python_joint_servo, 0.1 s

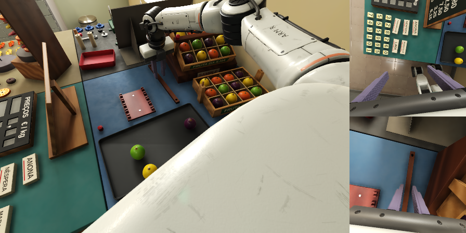R joints 90 37 -111 48 -84 67 24, 638 -415 38, 15 -11 -98, -23 -97 7, 27. L joints 129 58 -104 117 117 -98 59, 364 249 279, 0 0 -100, 0 -100 0, 128. Torso joints 353. Base. Head -42 52. Camera 126 -50 515, 46 -41 -79, -67 -74 0
right.servo_j([1.567, 0.642, -1.943, 0.832, -1.458, 1.162, 0.426])
right.gripper.move(0.027)
left.servo_j([2.244, 1.007, -1.810, 2.044, 2.038, -1.709, 1.029])
left.gripper.move(0.128)
torso.move(0.353)
base.move(0.000, 0.000, 0.000)
head.move(-0.732, 0.908)

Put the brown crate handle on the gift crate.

right.servo_j([1.556, 0.636, -1.941, 0.816, -1.456, 1.156, 0.419])
head.move(-0.730, 0.908)
